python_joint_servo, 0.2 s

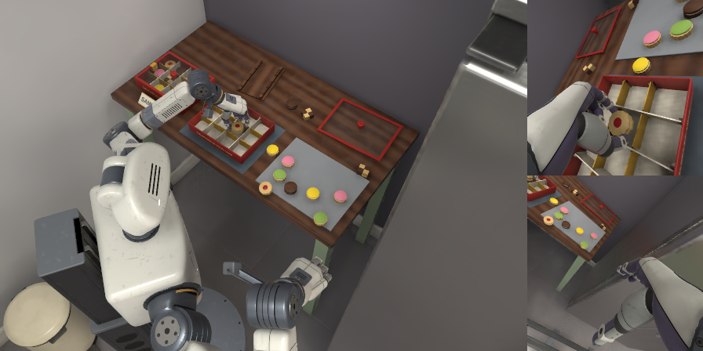R joints 113 75 -56 132 -64 93 -148, 320 -230 336, 0 0 -100, 82 57 0, 96, tips 15 -12 123, 21 106 124, 4 106 125, -13 107 122, -28 104 102. L joints -21 51 42 121 70 -84 -9, 392 466 53, 0 0 -100, -98 22 0, 23, tips 15 -21 124, 15 -74 126, 6 -44 66, -10 -42 59, -21 -41 54. Torso joints 640. Base. Camera 166 -507 1238, 17 52 -83, 94 -33 -1
right.servo_j([1.974, 1.307, -0.973, 2.303, -1.109, 1.621, -2.578])
right.gripper.move(0.096)
right.move_thumb(0.015, -0.012, 0.123)
right.move_index(0.021, 0.106, 0.124)
right.move_middle(0.004, 0.106, 0.125)
right.move_ring(-0.013, 0.107, 0.122)
right.move_little(-0.028, 0.104, 0.102)
left.servo_j([-0.359, 0.894, 0.740, 2.114, 1.218, -1.463, -0.153])
left.gripper.move(0.023)
left.move_thumb(0.015, -0.021, 0.124)
left.move_index(0.015, -0.074, 0.126)
left.move_middle(0.006, -0.044, 0.066)
left.move_ring(-0.010, -0.042, 0.059)
left.move_little(-0.021, -0.041, 0.054)
torso.move(0.640)
base.move(0.000, 0.000, 0.000)

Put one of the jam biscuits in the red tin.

left.servo_j([-0.367, 0.877, 0.726, 2.110, 1.200, -1.444, -0.168])
left.gripper.move(0.008)
left.move_thumb(0.014, -0.026, 0.124)
left.move_index(0.015, -0.068, 0.124)
left.move_ring(-0.010, -0.041, 0.059)
